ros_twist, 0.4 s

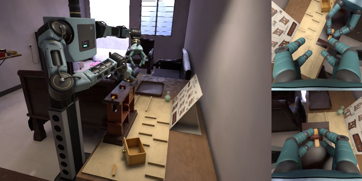R 362 38 295, 6 76 -64, 100 -7 0, 10, tips 19 -13 131, 19 13 131, -19 19 131, -19 -17 131. L 395 131 367, 22 -53 -82, -92 -40 0, 55, tips 19 36 131, 19 -35 131, -19 -20 131, -19 19 131. Base. Camera 628 -921 628, -20 90 -39, 97 23 3

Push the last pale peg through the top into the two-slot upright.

right_twist: {linear: {x: -0.001, y: -0.008, z: 0.019}, angular: {x: 0.00, y: 0.00, z: 0.00}}
right_gripper: {position: 0.026}
right_thumb: {thumb_x: 0.000, thumb_y: -0.019, thumb_z: 0.000}
right_index: {index_x: 0.000, index_y: 0.020, index_z: 0.000}
right_middle: {middle_x: 0.000, middle_y: 0.006, middle_z: -0.002}
right_ring: {ring_x: 0.000, ring_y: -0.010, ring_z: 0.000}
left_twist: {linear: {x: 0.000, y: 0.000, z: 0.000}, angular: {x: 0.00, y: 0.00, z: 0.00}}
left_gripper: {position: 0.055}
left_thumb: {thumb_x: 0.000, thumb_y: 0.000, thumb_z: 0.000}
left_index: {index_x: 0.000, index_y: 0.000, index_z: 0.000}
left_middle: {middle_x: 0.000, middle_y: 0.000, middle_z: 0.000}
left_ring: {ring_x: 0.000, ring_y: 0.000, ring_z: 0.000}
cmd_vel: {linear: {x: 0.000, y: 0.000}, angular: {z: 0.000}}
